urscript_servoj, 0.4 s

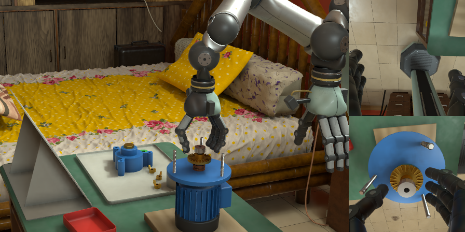R joints 123 15 -121 87 -71 32 -24, 580 -101 250, 0 -1 -100, -100 -3 0, 57, tips 0 -38 145, 23 36 147, 0 36 147, -23 36 147. L joints 147 38 -125 118 -74 39 -108, 449 213 338, 0 0 -100, 0 -100 0, 126, tips 0 76 145, 23 -74 147, 0 -74 147, -23 -74 147. Torso joints 687. Base. Camera 1162 1165 781, -35 -88 -31, -93 37 2
servoj([2.1407, 0.2659, -2.1127, 1.5117, -1.2366, 0.5608, -0.4111]) # right
rq_move(140) # right
set_thumb([0.000, -0.038, 0.145]) # right
set_index([0.023, 0.036, 0.147]) # right
set_middle([0.000, 0.036, 0.147]) # right
set_ring([-0.023, 0.036, 0.147]) # right
servoj([2.5590, 0.6677, -2.1809, 2.0600, -1.2934, 0.6806, -1.8896]) # left
rq_move(0) # left
set_thumb([0.000, 0.076, 0.145]) # left
set_index([0.023, -0.074, 0.147]) # left
set_middle([0.000, -0.074, 0.147]) # left
set_ring([-0.023, -0.074, 0.147]) # left
set_torso([0.687])
set_base([0.000, 0.000, 0.0000])

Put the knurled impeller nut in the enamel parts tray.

servoj([2.1363, 0.2635, -2.1147, 1.5060, -1.2343, 0.5590, -0.4132]) # right
rq_move(191) # right
set_thumb([0.000, -0.024, 0.145]) # right
set_index([0.023, 0.022, 0.147]) # right
set_middle([0.000, 0.022, 0.147]) # right
set_ring([-0.023, 0.022, 0.147]) # right
set_base([0.000, 0.000, 0.0002])
